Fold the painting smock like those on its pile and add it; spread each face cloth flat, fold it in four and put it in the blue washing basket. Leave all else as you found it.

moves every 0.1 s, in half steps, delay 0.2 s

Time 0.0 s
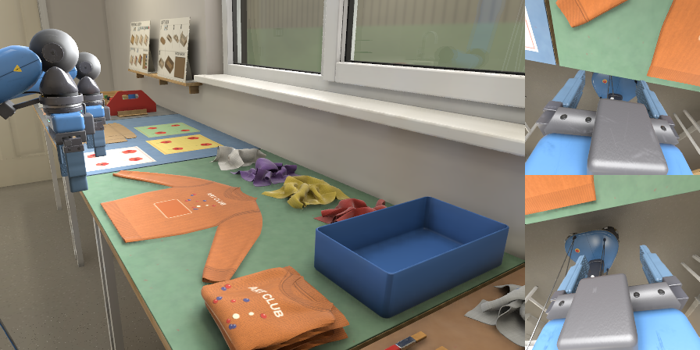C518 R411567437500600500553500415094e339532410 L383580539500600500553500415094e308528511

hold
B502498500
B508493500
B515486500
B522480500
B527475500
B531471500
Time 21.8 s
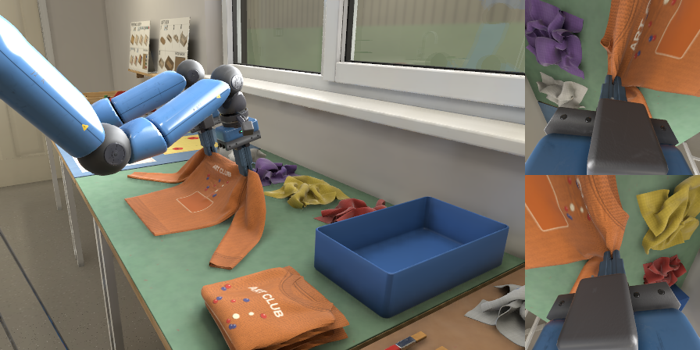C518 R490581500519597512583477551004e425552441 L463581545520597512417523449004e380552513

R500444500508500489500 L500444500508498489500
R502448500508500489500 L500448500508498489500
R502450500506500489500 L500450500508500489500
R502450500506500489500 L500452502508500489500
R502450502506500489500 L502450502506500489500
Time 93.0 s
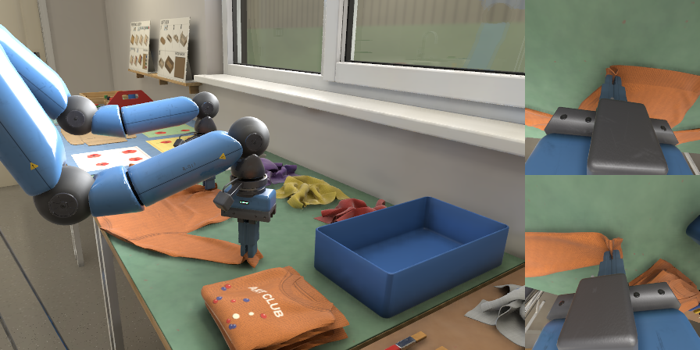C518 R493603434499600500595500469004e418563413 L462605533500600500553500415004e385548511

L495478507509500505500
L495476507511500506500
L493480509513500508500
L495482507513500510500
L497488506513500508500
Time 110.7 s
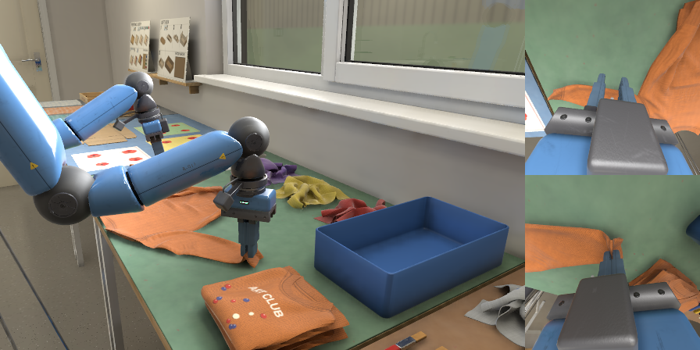C518 R493603434499600500595500469004e418563413 L424592554518598509527504404027e351566509

L439498539504508501504
L442498537504508501500
L446498536504506501500
L453500531504506501500
L457498528504506499503
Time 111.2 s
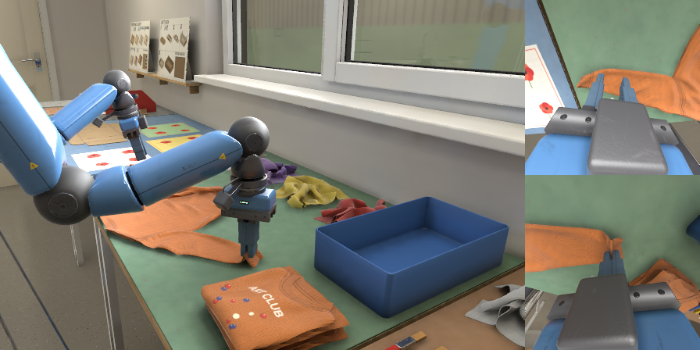C518 R493603434499600500595500469004e418563413 L406591566520597511518508402031e343568509

L464498523502504500500
L471500518502504500500
L482500513
L489500506
L495498503
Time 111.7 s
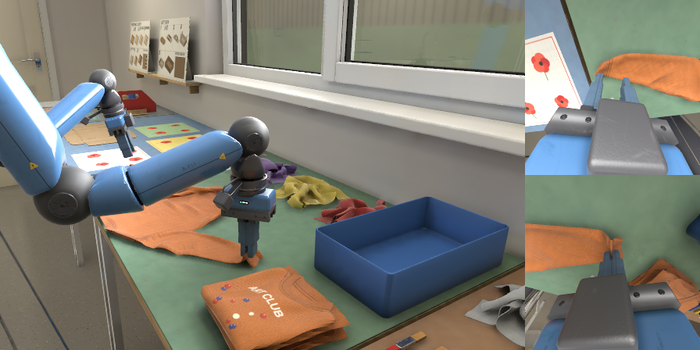C518 R493603434500600500595500469004e418563413 L396591572521597513514510401034e339569508

hold
hold
hold
R500492502503500496500
R499482504505500491500
R501470506508502487500
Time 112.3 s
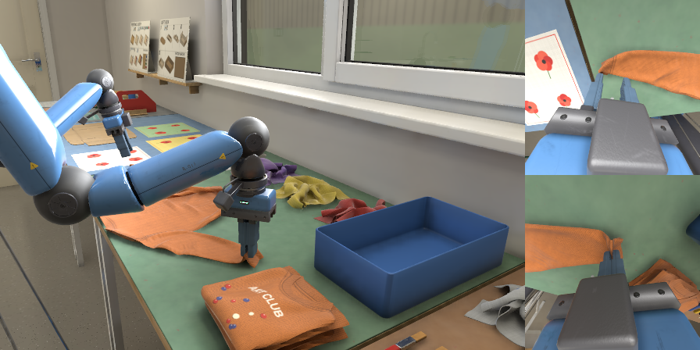C518 R493603434500600500595500469004e418563413 L394591574521597513513511401034e338569508

R502458510511502481500
R502448512514500476500
R500442514516500474500 L498500500
R501438516518500475500
R501438518518500475500
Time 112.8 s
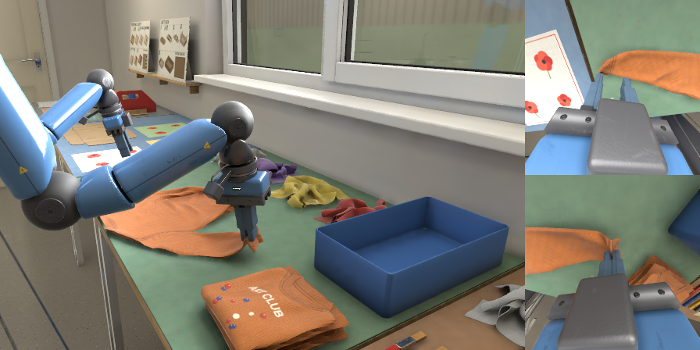C518 R493594437515599508594489468004e413566411 L394591574521597513513511401034e339569508

R497440518516500474500
R495444519514500476500
R493450521513500480500
R490452523511500481500
R487452528511500481500
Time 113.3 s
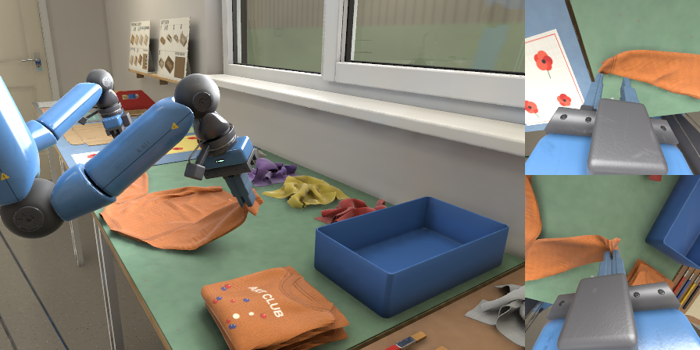C518 R492577442538590523589472465004e406568409 L393591574521597513513511401034e338569508

R483452534513500480500
R480452537513500480500
R477454541511500483500
R475456545508500485500
R474460547508500487500
